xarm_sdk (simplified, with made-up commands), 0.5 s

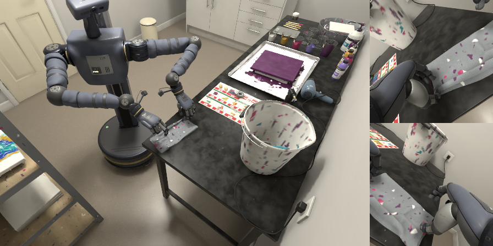R 509 307 89, 13 29 -95, 59 75 31, 63, tips 15 8 125, 24 85 126, 6 86 125, -10 41 66, -22 39 59. L 366 448 38, 1 1 -100, -79 -62 -1, 34, tips 15 -22 125, 21 -72 125, 4 -71 125, -13 -72 122, -28 -73 109. Camera 1177 351 898, -66 8 -75, 12 99 0
right.set_servo_cartesian([509.1, 306.6, 89.3, 162.1, -4.0, 143.0])
right.set_gripper_position(558)
right.move_thumb(15.2, 7.8, 124.5)
right.move_index(23.8, 85.2, 125.6)
right.move_middle(6.2, 86.3, 125.3)
right.move_ring(-9.7, 40.7, 66.2)
right.move_little(-21.6, 39.2, 59.2)
left.set_servo_cartesian([366.0, 448.1, 37.7, -179.4, -0.1, -51.8])
left.set_gripper_position(302)
left.move_thumb(15.3, -22.4, 124.5)
left.move_index(21.0, -71.6, 125.3)
left.move_middle(3.9, -71.4, 125.0)
left.move_ring(-12.6, -72.0, 121.7)
left.move_little(-27.8, -73.5, 108.7)

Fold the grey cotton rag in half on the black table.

right.set_gripper_position(559)
right.move_thumb(15.0, 7.8, 124.5)
right.move_index(23.7, 85.4, 125.6)
right.move_middle(6.1, 85.7, 125.4)
right.move_ring(-9.7, 40.7, 66.4)
right.move_little(-21.1, 39.3, 58.3)
left.set_servo_cartesian([380.2, 472.3, 73.2, -183.9, -0.1, -48.0])
left.set_gripper_position(301)
left.move_thumb(15.3, -22.5, 124.5)
left.move_index(21.1, -71.9, 125.8)
left.move_middle(3.7, -71.7, 124.8)
left.move_ring(-12.5, -71.6, 121.7)
left.move_little(-28.0, -72.9, 109.1)
